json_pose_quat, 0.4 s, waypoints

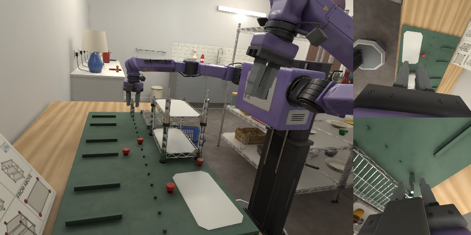R 654 -328 87, 0 0 -100, 87 -50 0, 40. L 443 388 323, 21 0 -98, 98 -1 21, 20. Base. Camera 771 807 407, -30 -90 -32, -95 28 10
{"right": {"position": [0.654, -0.328, 0.087], "rotation": [0.001, -0.866, -0.500, 0.001], "gripper": 0.040}, "left": {"position": [0.443, 0.388, 0.323], "rotation": [0.074, 0.706, 0.700, 0.077], "gripper": 0.020}, "base": [0.000, 0.000, 0.000]}

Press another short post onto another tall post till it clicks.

{"right": {"position": [0.654, -0.328, 0.049], "rotation": [0.001, -0.866, -0.500, -0.001]}}
